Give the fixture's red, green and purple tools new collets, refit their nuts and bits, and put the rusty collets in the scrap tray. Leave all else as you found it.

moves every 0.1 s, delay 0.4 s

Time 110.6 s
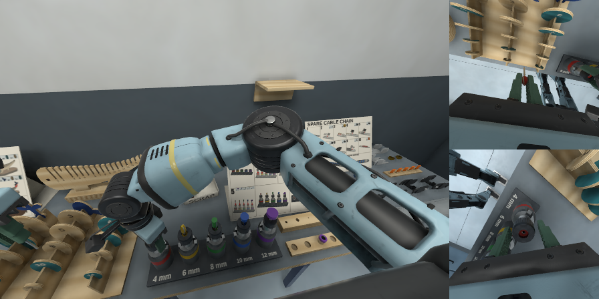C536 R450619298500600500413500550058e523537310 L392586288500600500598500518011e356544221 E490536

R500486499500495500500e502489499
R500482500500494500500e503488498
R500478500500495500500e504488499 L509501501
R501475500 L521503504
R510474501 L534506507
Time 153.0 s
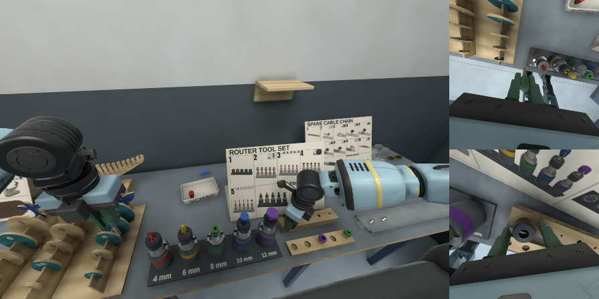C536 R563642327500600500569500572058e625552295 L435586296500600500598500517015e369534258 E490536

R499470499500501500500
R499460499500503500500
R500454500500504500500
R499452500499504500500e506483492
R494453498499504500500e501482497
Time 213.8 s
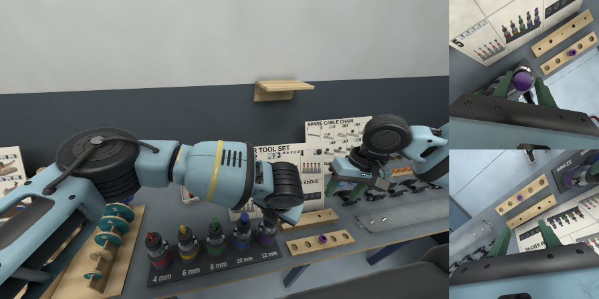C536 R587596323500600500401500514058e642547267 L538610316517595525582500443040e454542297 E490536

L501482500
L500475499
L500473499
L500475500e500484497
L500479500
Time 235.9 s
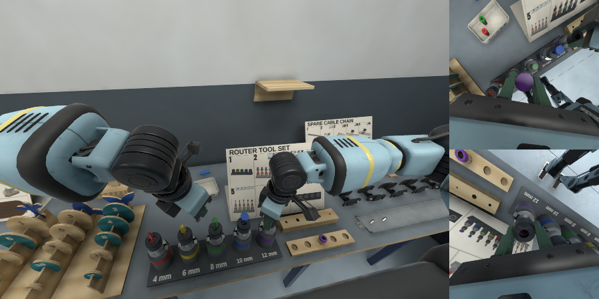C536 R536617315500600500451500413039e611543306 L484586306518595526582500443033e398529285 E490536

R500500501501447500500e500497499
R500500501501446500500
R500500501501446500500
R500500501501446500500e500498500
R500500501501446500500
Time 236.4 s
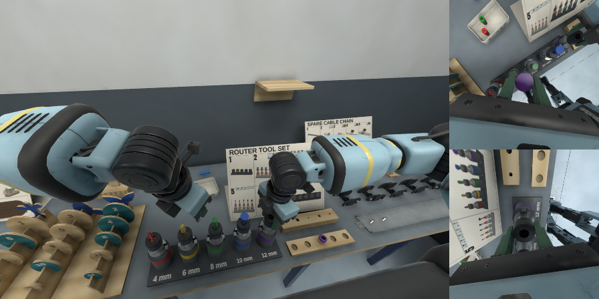C536 R536617315500600500550500413039e611542306 L484586306518595525582500443033e398529285 E490536

R500500501501447500500
R500500501501447501500e500498500
R500500501500446500500
R500500501501446500500
R500500501501446501500e501498498
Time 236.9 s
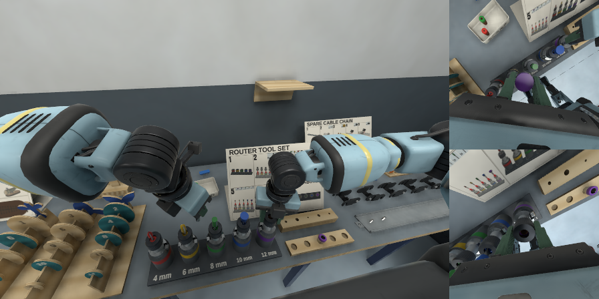C536 R536618315500600500600500499039e611541307 L484586307518595525582500443033e398529285 E490536

R500500501500450500500
R499500501500470500500
R499500501500490500500
hold
R500500500501500501500
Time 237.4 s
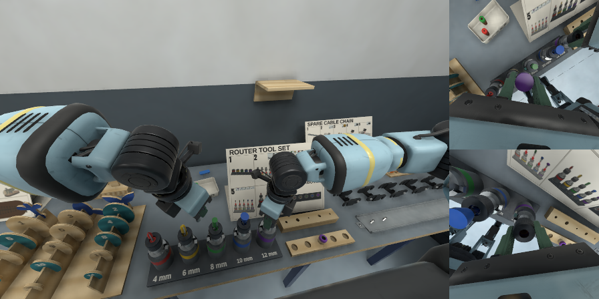C536 R537617315500600500553500585039e611540306 L484586306518595526582500443033e398529285 E490536

hold
hold
R499500501500500500514
hold
hold
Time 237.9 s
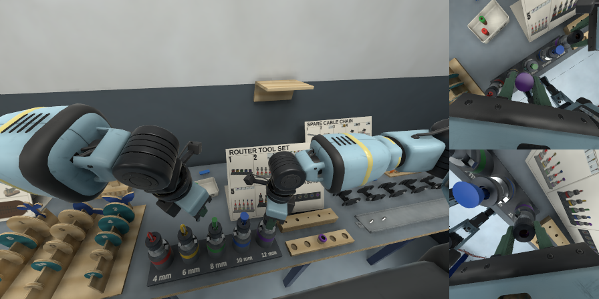C536 R536617315500600500528500596039e611540306 L484586306518595525582500443033e398529285 E490536

hold
R501500499500504501500
R500500499500523500500
R500500500500543500500e499499500
R500500501500552500500
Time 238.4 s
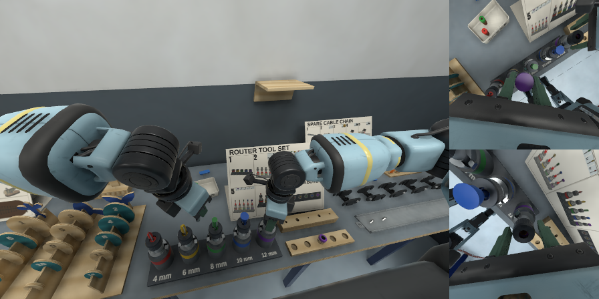C536 R536617316500600500528500596053e610540306 L484586306518595526582500443033e398529285 E490536

R500500500500554500500
R500501499500554500500e501501500
R500500500500553500500
R500499500500553500500
R500500500500554500500e501501500
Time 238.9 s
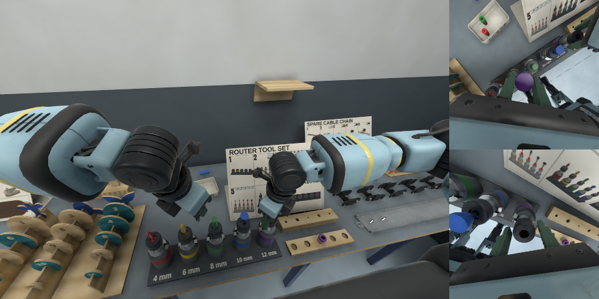C536 R536617316500600500574500567053e611541306 L484586307518595526582500443033e398529285 E490536

R500500500500554500500
R500500500500553500500e501500500
R500500500500553501500
R500500500500554501500
R501500500499554500500e500500501
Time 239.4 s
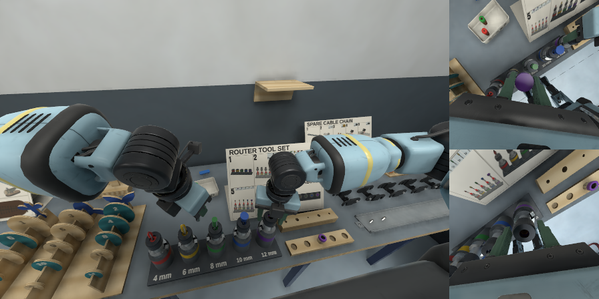C536 R536617316500600501596500471053e611542306 L484586307518595525582500443033e398529285 E490536

R500500500499553500500
R499500500500553500500
R500500500500554500500e500500499
R500500500500554500500
R500500500500553500500
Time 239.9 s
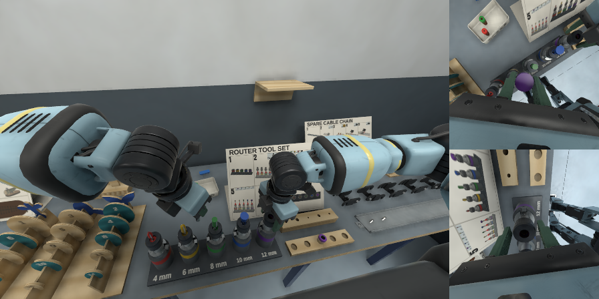C536 R536617315500600500525500403053e611542306 L484586306518595526582500443033e398529285 E490535

R500501500499553500500e501502500
R500500500500554501500
R500500500500554500500
R500500499499553500500e500500501
R500500500500553500500
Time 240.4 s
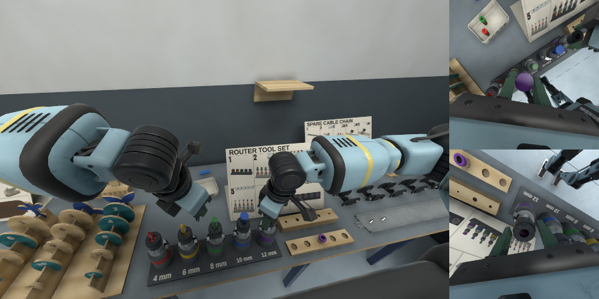C536 R536617316500600501430501429053e611543306 L484586307518595526582500443033e398529285 E490535

R500500500500553500500
R500499500500554501500e501500499
R500500500500554500500
R500500500500553500500
R500500500500549500500
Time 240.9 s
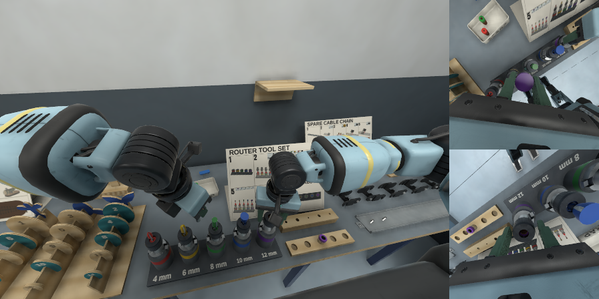C536 R536617315500600500403500523053e612544306 L484586306518595525582500443033e398529285 E490536

R500500500500531500500
R500500500500511500500
R500500500
R500500500500500500460
R500500500500500500460
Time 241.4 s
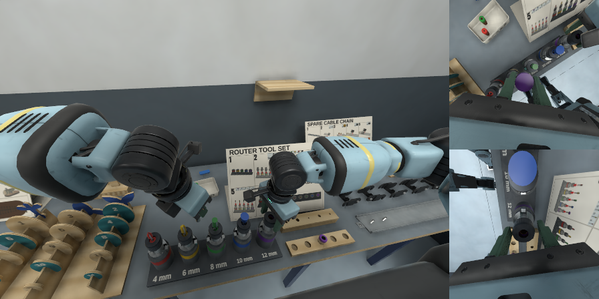C536 R536617315500600500467500594053e612545306 L484586306518595526582500443033e398529285 E490536

R500500500500499500460
R500500500500499500490e500496499
R500500500500496500490
R500500500500478500490
R500500500500457500500
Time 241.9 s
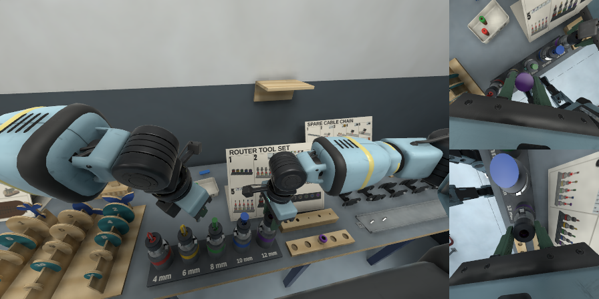C536 R536617315500600500477500597041e612545306 L484586306518595526582500443033e398529285 E490536

R500500500500448500500e500497501
R500500500500447500500
R500500500500446500500
R500500500500446500500e499498500
R500500500500446500500
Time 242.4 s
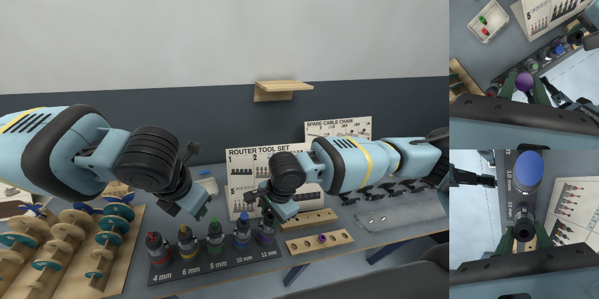C536 R536617316500600500445500583040e612545306 L484586307518595525582500443033e398529285 E490535

R500500500501446500500
R500500500501447500500e499497500
R500500500500447500500
R500500500500446500500
R500500500500446500500e499498500
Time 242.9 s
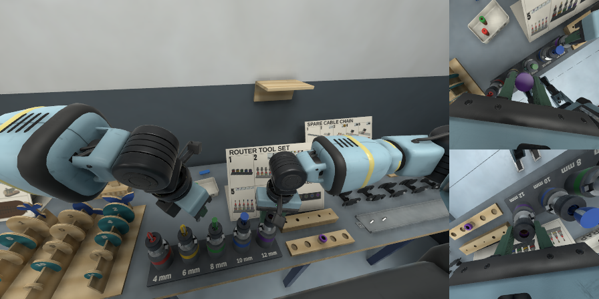C536 R536617315500600500400500496040e612544306 L484586306518595526582500443033e398529285 E490536

R500500500500446500500
R500500500500447500500
R500500500501447500500e500497500
R500500500501446500500
R500500500501446499500
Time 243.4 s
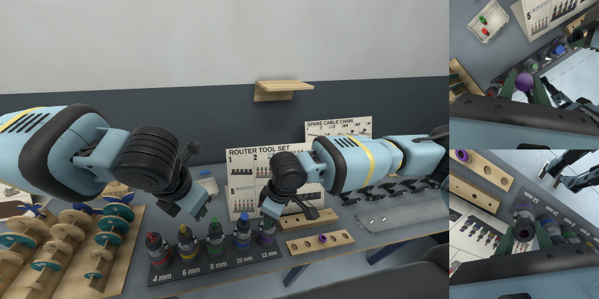C536 R536617315500600500452500412040e612543306 L484586306518595525582500443033e398529285 E490536

R500500501501446499500e498498501
R500500501500446500500
R500500500500447500490
R500500500501447500490e499497500
R500500500500446500490
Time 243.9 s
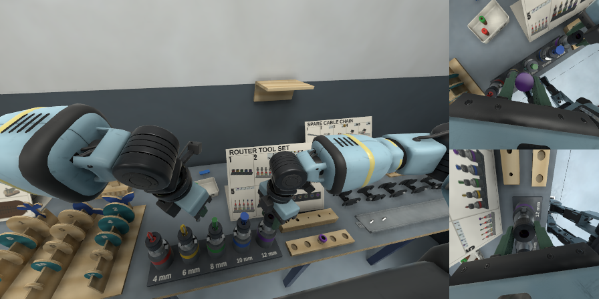C536 R536617315500600500550500413040e611542306 L484586306518595525582500443033e398529285 E490536

R500500500500446500500
R500500500500446500500e499498500
R500500501500446500500
R500500501501447500500
R500500500501447500500e499498501
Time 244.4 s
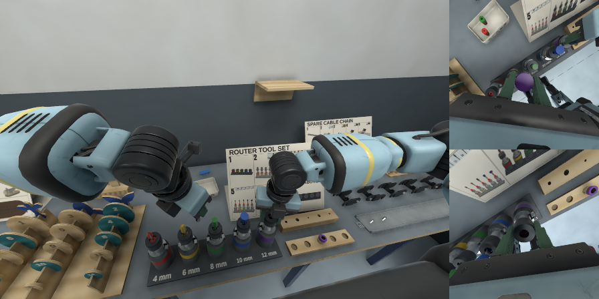C536 R536617315500600500600500498040e611541306 L484586306518595525582500443033e398529285 E490536

R500499500500450500500
R500497500500469500500
R500495500
R500496500500498500500
hold
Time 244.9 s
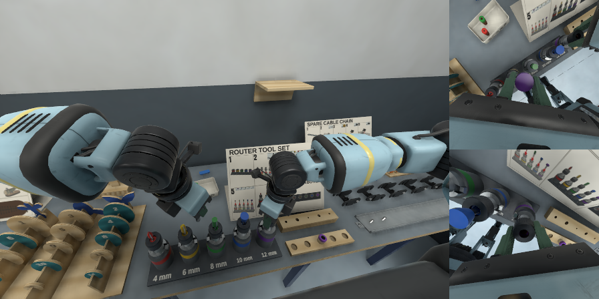C536 R536617315500600501553500585040e611540306 L484586306518595525582500443033e398529285 E490535

hold
R500495500500507500500
R500491500500514500500
R500489500500516500500
R501489500500516500500
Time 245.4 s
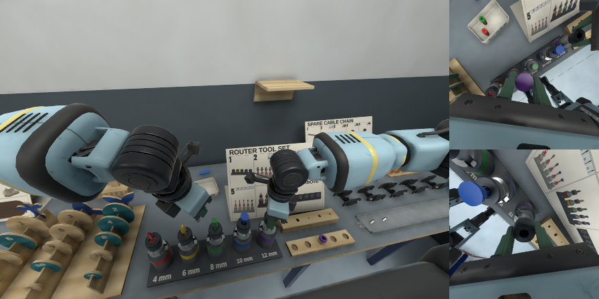C536 R537615315500600500527500596040e611539306 L484586306518595526582500443033e398529285 E490536

R508492504500512500500e507495493
R518497509500507500500e515498488
R530504514500505500500e523505482
R539513518500506500500e527511478
R540519519500507500500e525513478
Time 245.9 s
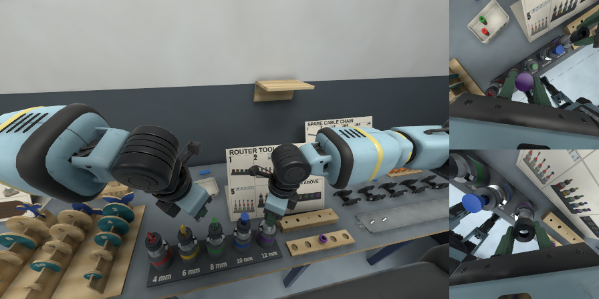C536 R537611315500600500549500587040e612538305 L484586306518595526582500443033e398529285 E490536

R537527517500507500500e519514483
R528537514500507500500e511515491
R519542510500507500500
R511539506501506499500
R505535502501505499500
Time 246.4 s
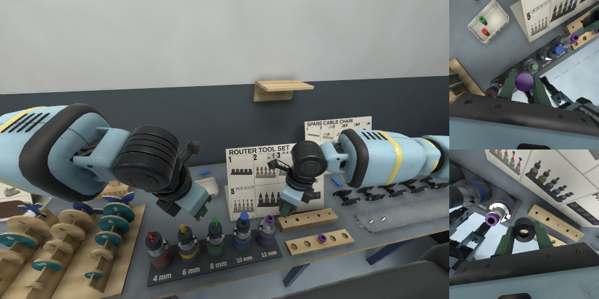C536 R553616324500600500560500580040e623542296 L484586307518595526582500443033e398529285 E490536

R501525500
R500516500
R500511500
R500509500
R500505500
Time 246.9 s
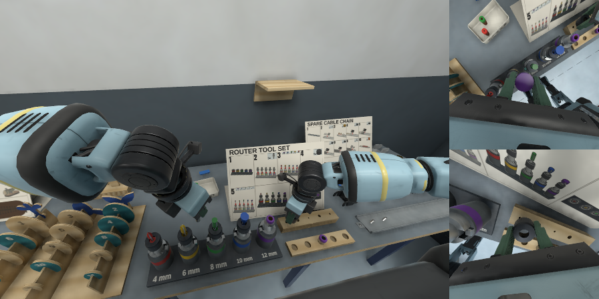C536 R563636328500600500569500572040e625550294 L484586306518595526582500443033e398529285 E490536

hold
hold
hold
R500502500
R500501500500500500518
